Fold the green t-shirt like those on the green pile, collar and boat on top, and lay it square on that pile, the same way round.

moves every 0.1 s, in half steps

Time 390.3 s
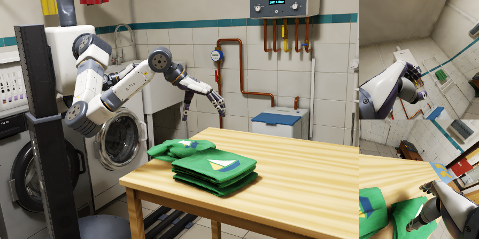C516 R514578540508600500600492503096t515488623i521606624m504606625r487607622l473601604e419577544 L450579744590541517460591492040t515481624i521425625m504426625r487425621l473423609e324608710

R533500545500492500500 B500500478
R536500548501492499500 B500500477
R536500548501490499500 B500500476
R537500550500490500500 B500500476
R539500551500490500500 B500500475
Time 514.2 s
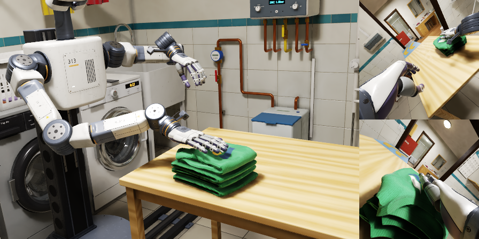C516 R513611521535588468565453440030t555604574i527643597m505654602r482645597l460623585e397592545 L505571626517597481436526573045t515460624i521400626m504400625r487400622l472400605e491553734

R500480500
R500480500
R500480500
R500480500
R500482500
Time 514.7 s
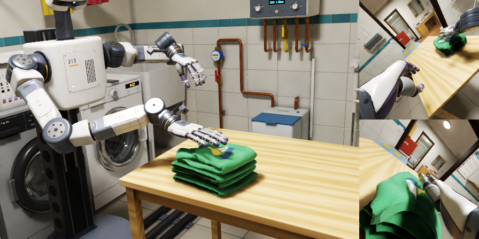C516 R513606521535588468565453440030t555604574i527643597m505654602r482645597l460623585e398590544 L505571626517597481436526573045t515460624i521400626m504400625r487400622l472400605e491553734

R500484500
R500490500
R500494500
hold
hold
hold
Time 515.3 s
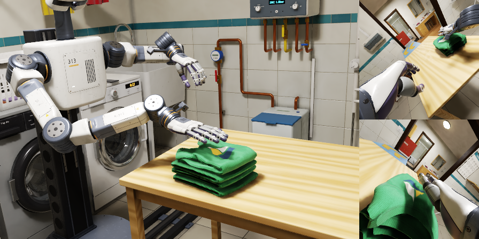C516 R513604521535588468565453440030t555604574i527643597m505654602r482645597l460623585e398589544 L505571626517597481436526573045t515460624i521400626m504400625r487400622l472400605e491553734

R492498497500498500500
R483496494500494500500e480496481
R472492487500488503500
R464490484501484504500
R454490480504480504500
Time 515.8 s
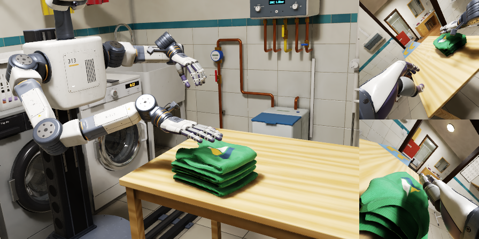C516 R507602518536589472571455446030t555604574i527643597m505654602r482645597l460623585e392589539 L505571626517597481436526573045t515460624i521400626m504400625r487400622l472400605e491553734

R449492476504476504500
R446492476503474503500
R444494478501474504500
R444496478503474506500
R444496478503474506500
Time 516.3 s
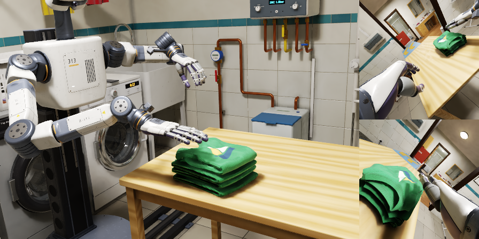C516 R493601513537591481583458462030t555604574i527643597m505654602r482645597l460623585e376586528 L505571626517597481436526573045t515460624i521400626m504400625r487400622l472400605e491553734

R444498481504474504500
R444500481505472506500
R444502481504470507500
R446500482503470506500
R445504485501472507500
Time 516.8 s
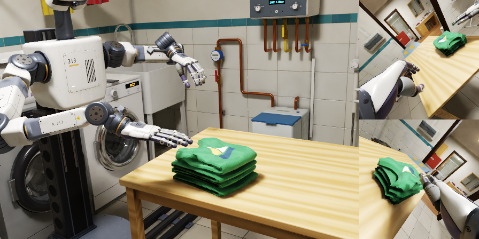C516 R479601509536593492591463483030t555604574i527643597m505654602r482645597l460623585e360578520 L505571626517597481436526573045t515460624i521400626m504400625r487400622l472400605e491553734

R445508485501472507500
R444514486501472507500
R445518488501472507500
R450522489502472509500
R454524488501472510500
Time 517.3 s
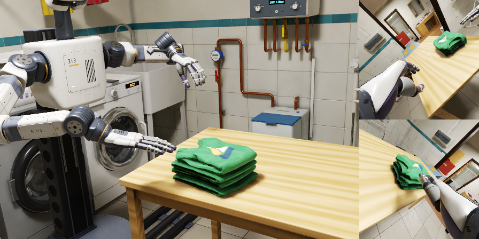C516 R466605506531595501595469506030t555604574i527643597m505654602r482645597l460623585e349572518 L505571626517597481436526573045t515460624i521400626m504400625r487400622l472400605e491553734

R462524491500472508500
R471530494501472507500
R483538496500474506500e510506502
R494546500500480506500
R503550500500488506500
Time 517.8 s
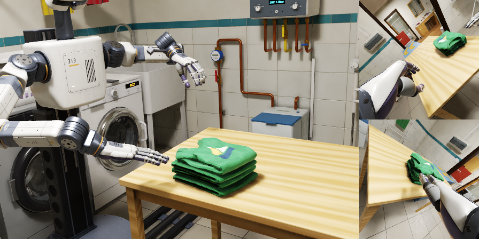C516 R460614505525597506593475525030t555604574i527643597m505654602r482645597l460623585e349573518 L505571626517597481436526573045t515460624i521400626m504400625r487400622l472400605e491553734

R504558502500492506500
R506558500500494503500
R507558502499494501500
R508550500499496501500
R508542500
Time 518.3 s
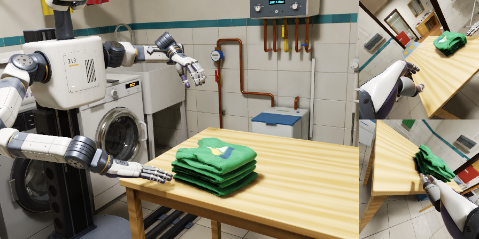C516 R462627505522597507593477530030t555604574i527643597m505654602r482645597l460623585e354579521 L505571626517597481436526573045t515460624i521400626m504400625r487400622l472400605e491553734

R506528500499498501500
R503520500
hold
R501504501
hold
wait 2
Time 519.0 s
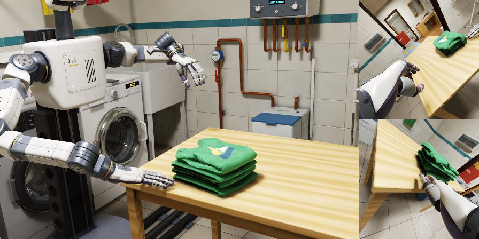C516 R463631505522597507592477531030t555604574i527643597m505654602r482645597l460623585e356581522 L505571626517597481436526573045t515460624i521400626m504400625r487400622l472400605e491553734

R503500500500498500500
R507500499500496500500
R511500498500494500500
R511500498500492500500
R513500499501490501500
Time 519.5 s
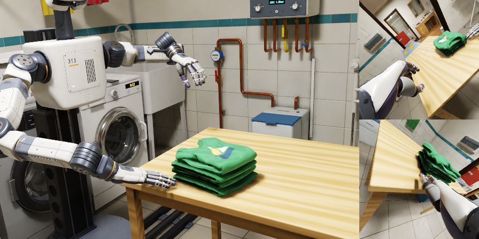C516 R465631505521597508591477535030t555604574i527643597m505654602r482645597l460623585e359582522 L505571626517597481436526573045t515460624i521400626m504400625r487400622l472400605e491553734

R514498501501490501500
R513498502500490500500
R513500505500490500500m499500500
R510500505500490500500
R510500508
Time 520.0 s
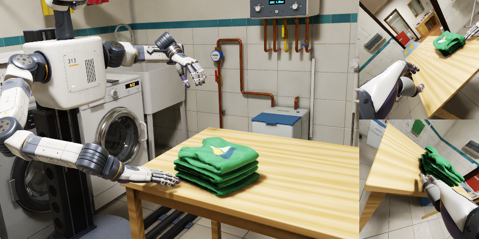C516 R468631506520597510587477543029t555604574i527643597m504653603r482645597l460623585e365581523 L505571626517597481436526573045t515460624i521400626m504400625r487400622l472400605e491553734

R507500510500500500500m500501499
R504500513500504500500
R504500513500504500500
R502500511500504500500
R504500513
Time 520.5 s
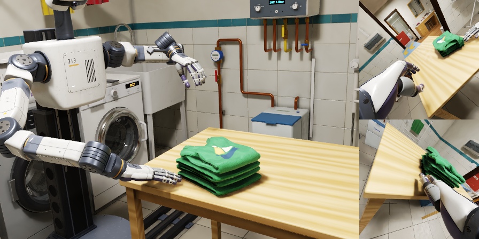C516 R469631509521597510589477540030t555604574i527643597m504653602r482645597l460623585e365582523 L505571626517597481436526573045t515460624i521400626m504400625r487400622l472400605e491553734

R502500511500502500500
R504500513500502500500
R504500513500504500500
R504500513e493494495
R504500513500502500500m501500499
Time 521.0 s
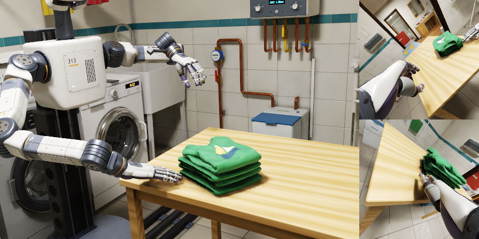C516 R469631512521597509589477539030t555604574i527643597m504653602r482645597l460623585e363582523 L505571627517597481436526573045t515460624i521400626m504400625r487400622l472400605e491553734

R502500511500502500500m501500499
R504500513500504500500
R502500511m501500500
R504500513500504500500m500499501
R504500513
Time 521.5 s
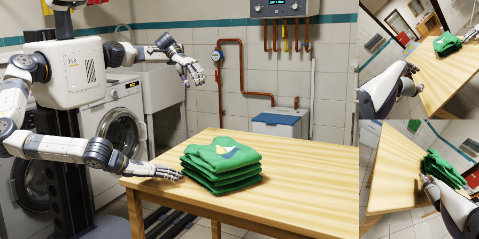C516 R470631515521597509591477536029t555604574i527643597m505652602r482645597l460623585e362582523 L505571626517597481436526573045t515460624i521400626m504400625r487400622l472400605e491553734

R504502513500504500500
R505502512499504501500m500500501
R505502512499504501500
R505498512500504500500m500501500
R504498513500504500500m500502498
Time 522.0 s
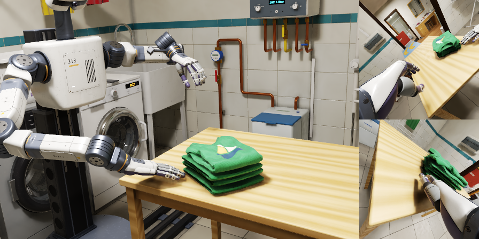C516 R471631518521597507592477533029t555604574i527643597m505652604r482645597l460623585e361582523 L505571626517597481436526573045t515460624i521400626m504400625r487400622l472400605e491553734

R504500513500504500500
R505500512500504500500
R505500512500504500500m500502497
R505500512500504500500m500502497
R505500512500504500500
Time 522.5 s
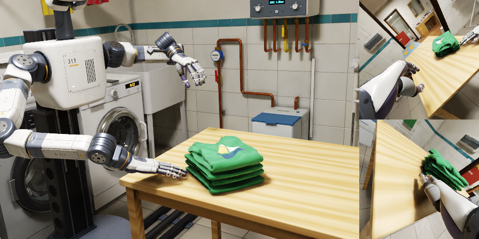C516 R472631521521597507593478529030t555604574i527643597m505654601r482645597l460623585e361582523 L505571626517597481436526573045t515460624i521400626m504400625r487400622l472400605e491553734

R505500512500504500500
R505500512500504500500
R505500512500504500500m499500501
R505500512500504500500m499499501
R505500512500504500500
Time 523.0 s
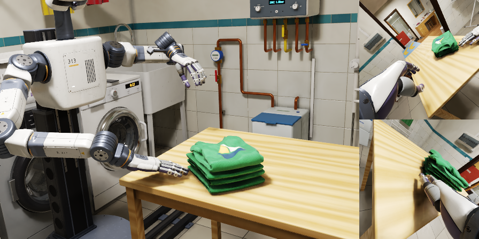C516 R474631524522597506594477526030t555604574i527643597m504655601r482645597l460623585e361582523 L505571626517597481436526573045t515460624i521400626m504400625r487400622l472400605e491553734

R505502512500504500500m500500499
R505502512501504501500m500499501
R505502512501504501500
R505500512500504500500m501499502
R506502513499504501500m501499502
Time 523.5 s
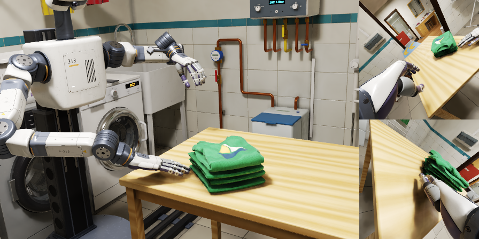C516 R475631527522597506595477522030t555604574i527643597m504655600r482645597l460623585e361583523 L505571626517597481436526573045t515460624i521400626m504400625r487400622l472400605e491553734

R506500513499504501500m501498503
R508500512499504501500m501498502
R507500510500504500500m501498502
R505502512501504501500m501499501
R505502512501504501500m501498502
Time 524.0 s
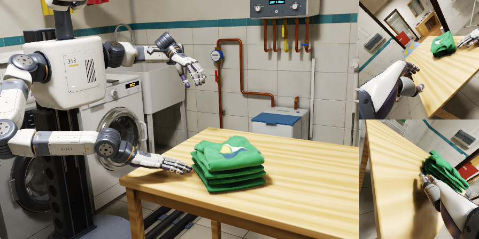C516 R476631529523597505595477519030t555604574i527643597m504654602r482645597l460623585e361583523 L505571626517597481436526573045t515460624i521400626m504400625r487400622l472400605e491553734

R507502510499504501500
R507502510499504501500
R505502509
R504502507
R503500503
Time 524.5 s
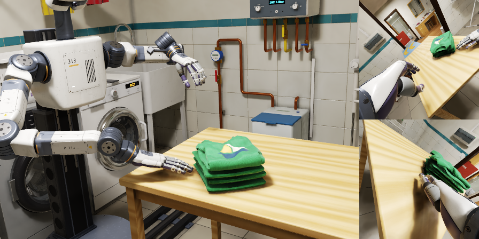C516 R478631531522597504596477516029t555604574i527643597m505652604r482645597l460623585e362584524 L505571626517597481436526573045t515460624i521400626m504400625r487400622l472400605e491553734

R501498501500502500500
Rm500501499
hold
Rm499502498
R501500499
R501500501m499502498
R504500504500502500500m499502498
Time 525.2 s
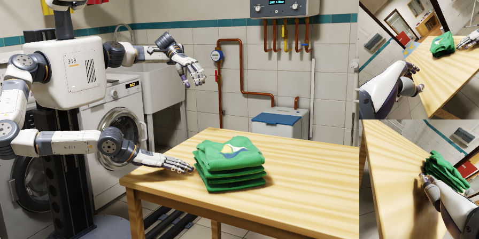C516 R478631532522597504596477516029t555604574i527643597m505653603r482645597l460623585e362584524 L505571626517597481436526573045t515460624i521400626m504400625r487400622l472400605e491553734

R504498507500504500500m499502498e503496497
R504498510500506500500
R505498512500506500500m500501498
R504502513499506501500m500499500
R505502512499506501500m501500500
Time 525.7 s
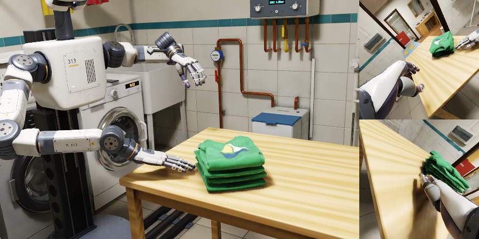C516 R479631534523597503597477511030t555604574i527643597m503654600r482645597l460623585e363584524 L505571626517597481436526573045t515460624i521400626m504400625r487400622l472400605e491553734

R506502513500506500500m501499501
R506502513501506501500m501499502
R506500513501506501500
R505500512499506501500m501498502
R505502512499506501500m501499501
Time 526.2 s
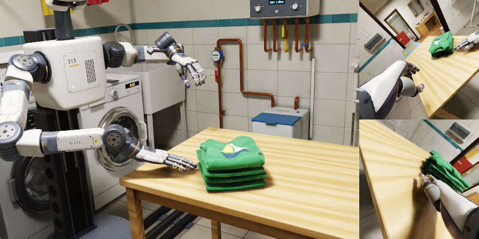C516 R480631536523597502597477506030t555604574i527643597m504654601r482645597l460623585e364586525 L505571626517597481436526573045t515460624i521400626m504400625r487400622l472400605e491553734

R507502510499506501500m501499502
R508502512500506500500m501498502
R508500512500506500500m501498502
R508500512500506503500m501498502
R507502510500506503500
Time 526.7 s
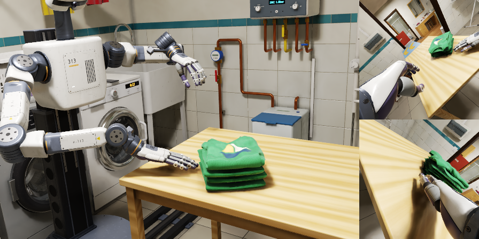C516 R482630539523597500597477500030t555604574i527643597m504654602r482645597l460623585e366588527 L505571626517597481436526573045t515460624i521400626m504400625r487400622l472400605e491553734

R507502510499506501500
R507502510500506500500
R508502512501506501500
R509502510501506501500
R509502510499506501500
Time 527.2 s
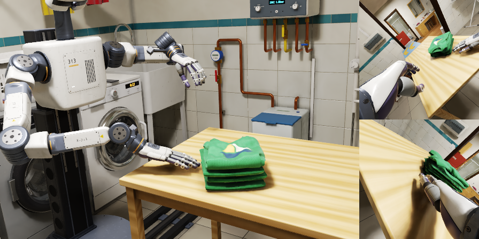C516 R483630542523597499597477494030t555604574i527643597m505654602r482645597l460623585e367591529 L505571626517597481436526573045t515460624i521400626m504400625r487400622l472400605e491553734

R508502512499506501500
R508500512
R508500509500504503500
R508502509500506503500
R509502510501506501500
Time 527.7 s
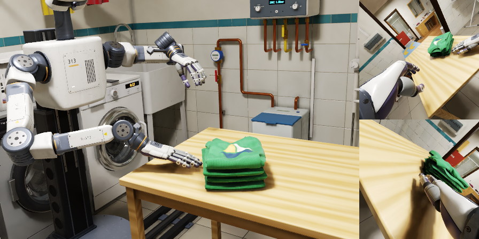C516 R485630544523597497597477490030t555604574i527643597m505653602r482645597l460623585e370593531 L505571627517597481436526573045t515460624i521400626m504400625r487400622l472400605e491553734

R509502510501506501500
R508502509499506501500
R508502509499506501500m500498502
R509502510500506503500
R511502509501506501500
